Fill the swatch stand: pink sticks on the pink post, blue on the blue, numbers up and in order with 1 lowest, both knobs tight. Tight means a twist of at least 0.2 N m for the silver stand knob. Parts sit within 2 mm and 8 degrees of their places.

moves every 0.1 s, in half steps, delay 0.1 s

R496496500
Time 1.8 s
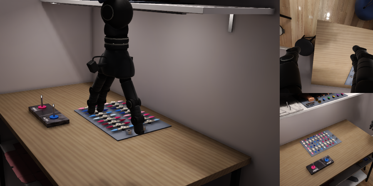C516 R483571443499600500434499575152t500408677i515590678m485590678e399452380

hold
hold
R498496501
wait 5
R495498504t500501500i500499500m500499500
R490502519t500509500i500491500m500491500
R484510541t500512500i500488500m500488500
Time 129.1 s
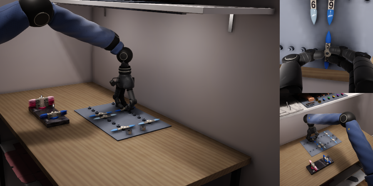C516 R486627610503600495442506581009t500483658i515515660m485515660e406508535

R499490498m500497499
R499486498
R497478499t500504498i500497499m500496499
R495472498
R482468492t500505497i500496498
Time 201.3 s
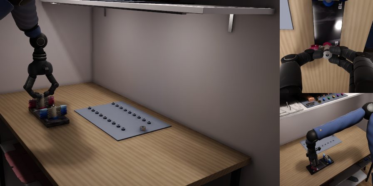C516 R388612603500600500408500462013t500481658i515516659m485517659e405491499

R498498494500602500500
R498498494500600500500
R496498495500598500500
R496498495500598500500e518526497
R496498495500598500500i500497499m500495497
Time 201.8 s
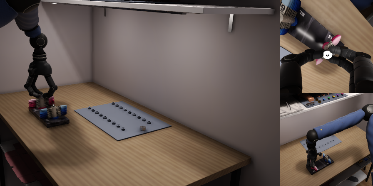C516 R388612602500600500413500549013t500481658i515516660m485517659e408496498

R497498497500598500500
R495498498500600500500
R495498498502598499500
R495498498502598499500e514524497
R495498498500598500500
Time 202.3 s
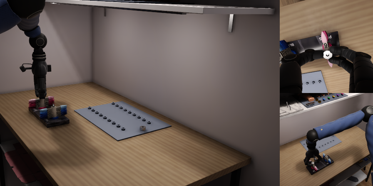C516 R388612602500600500483500599013t500482658i515517660m485517659e410500498

R496498500500598500500
R496498500500594500500
R497498499500562500500
R497498499500526500500
hold
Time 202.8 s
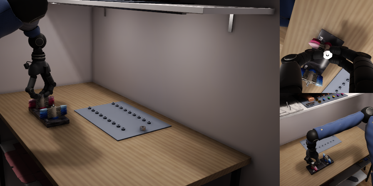C516 R387612602500600500553500585013t500482658i515517660m485517659e411502498

hold
R499498498500496500500t500503499i500498500m500496499
R499498498500494500500t500501500i500499500m500499500e497496499
R499498498500494500500t500499500i500501500m500501500e497494499
R497498499500490500500t500498500i500502500m500502500
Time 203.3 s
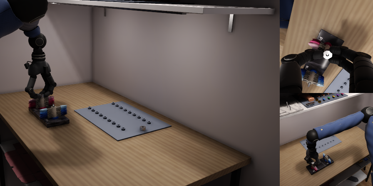C516 R387612602500600500550500586014t500481659i515517660m485517659e411500498

R499498498500458500500t500497500i500503500m500503500
R499498498500422500500t500496500i500504500m500504500
R499496498500404500500
R499496498500402500500m500501500
R499496498500400500500e496494500
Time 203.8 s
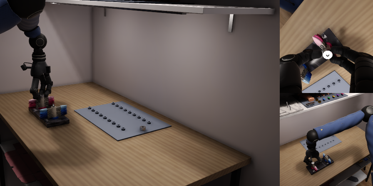C516 R388612602500600500498500600022t500477658i515522660m485522659e409497498

R500496500500400500500i500501500m500501500
R500496500500400500500
R500496500502400499500
R498496501502402499500
R498498501500402500500m500500501e493490505
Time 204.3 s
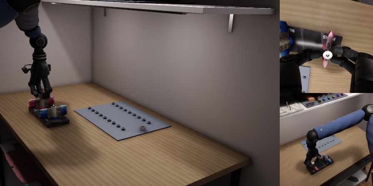C516 R388612602500600500415500553024t500476658i515523660m485522659e406493498

R498498501499400498500
R500498500499400498500
R498496501500400500500
R496494501500402500500
R498496501500402500500e491488504
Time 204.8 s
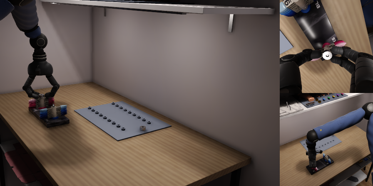C516 R388612602500600500403499475024t500476658i515523660m485522660e402488499

R496496501500400500500
R496498500500400500500
R496496500502400499500
R496496500502400499500
R496496500500398500500
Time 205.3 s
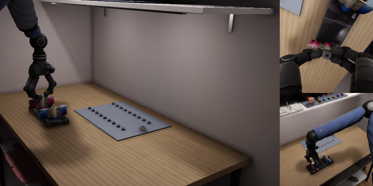C516 R388612603500600500468500405024t500476658i515523660m485522660e398482500

R496496500499396498500e487484510
R497496499499396498500
R497498499500396500500
R495498498500396500500
R495496498500396500500
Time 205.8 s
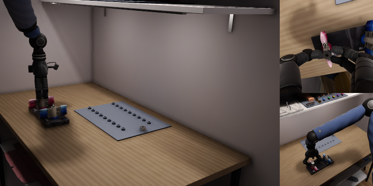C516 R387612603500600500558500418024t500476658i515523660m485522660e392476502

R497496497500398500500
R497496497500398500500
R497496497500396500500
R497496497500396500500
R499496496500422500500
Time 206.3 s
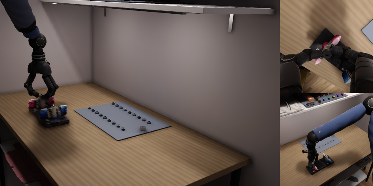C516 R387612602500600500599500489024t500476658i515523660m485522660e385469505

R499496498500462500500
hold
hold
Rt500501500i500499500m500499500e512512497
R496496500502504499500t500505500i500495500m500495500
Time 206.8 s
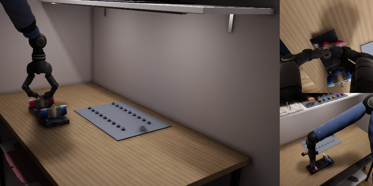C516 R387612602500600500599500515024t500476658i515523660m485522660e384469505

R496498500500506500500e524522495
R496496500500506500500t500504500i500495500m500495500e526524496
Rt500499500i500499500m500498500e528526495
R497498499500504500500t500502498i500497498m500497498e526524496
R497498499500510500500t500506496i500494497m500494497e531532497
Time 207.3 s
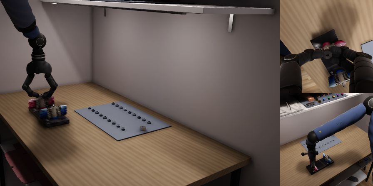C516 R387612602499600500599500511016t500479658i515518660m485518660e390473502

R497498499500538500500t500508495i500493496m500493496e538542494
R497496499500568500500t500508496i500493497m500492497
R498496501500586500500t500509496i500493497m500492497
R498496501499596498500t500510496i500492497m500492497
R498496501500600500500t500512494i500491496m500490495e525530499
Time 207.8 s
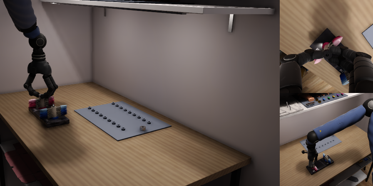C516 R387612603500600500592500461012t500481658i515516659m485516660e396480501

R500496500500602500500
R499496498500604500500t500511494
R499496498500604500500
R499496498500602500500
R501496497500602500500e522530496
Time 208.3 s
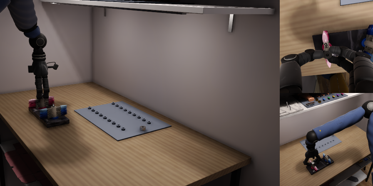C516 R387612603499600500524500403012t500482658i515516659m485516660e401486500

R499498498500602500500
R499496496502600499500
R499496496500596500500e506508498
R499496496500598500500
R499496496499600498500
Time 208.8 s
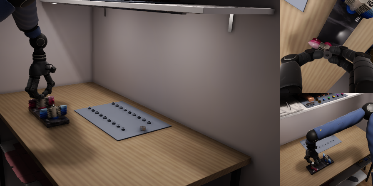C516 R388612603499600500439499420012t500482658i515516659m485516660e404490499

R498498494500602500500
R498498494500600500500
R498496494500598500500
R496496495499598498500e518526497
R496498495502598499500
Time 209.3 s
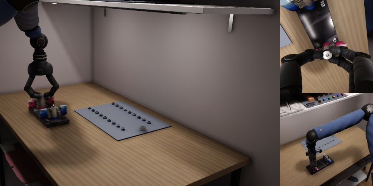C516 R388612602500600500400500499011t500482658i515515659m485516660e407495499

R496498495502598499500t500510495i500493497m500491496
R496496495500596500500e506508500
R494496496500590500500e493488503
R494498496500586500500
R494498496500582500500
